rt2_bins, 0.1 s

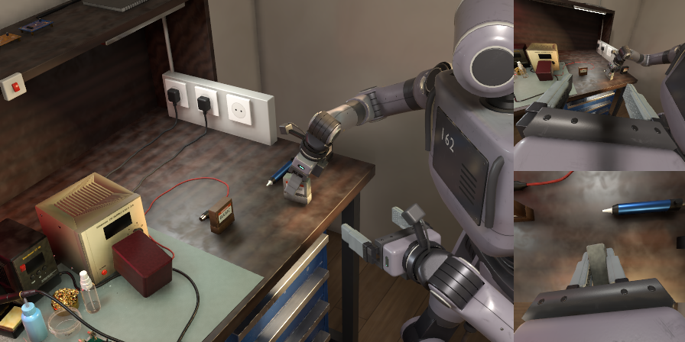R 407 -338 44, 33 -26 -91, -62 -79 0, 28. L 369 151 283, 27 -95 -15, -96 -27 -5, 94. Camera 676 1004 1001, -11 -83 -55, -98 18 -8

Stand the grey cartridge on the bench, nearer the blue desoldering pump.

0 128 128 126 128 128 123 223 128 128 128 128 128 128 0
